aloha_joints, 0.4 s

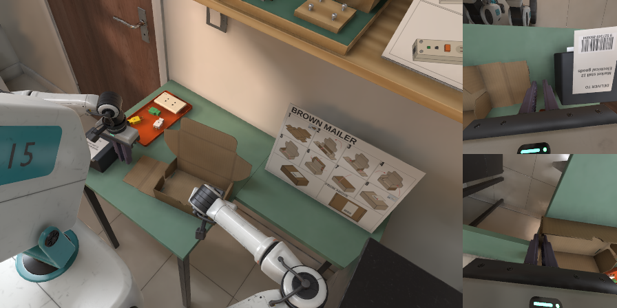R joints 97 35 -101 117 -114 73 -104, 485 -86 40, 43 9 -90, -21 98 0, 9. L joints 93 61 -94 109 -89 88 -119, 431 293 34, 0 0 -100, -21 98 0, 16. Torso joints 268. Base. Camera 68 -341 955, 53 31 -79, 60 -80 9
[1.620, 1.066, -1.634, 1.910, -1.556, 1.544, -2.085, 0.13, 1.691, 0.603, -1.771, 2.044, -1.982, 1.270, -1.820, 0.07, 0.268, 0.000, 0.000, 0.000]

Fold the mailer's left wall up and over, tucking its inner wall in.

[1.578, 1.055, -1.665, 1.912, -1.598, 1.488, -2.069, 0.13, 1.670, 0.602, -1.790, 2.042, -2.003, 1.259, -1.816, 0.00, 0.272, 0.000, 0.000, 0.000]
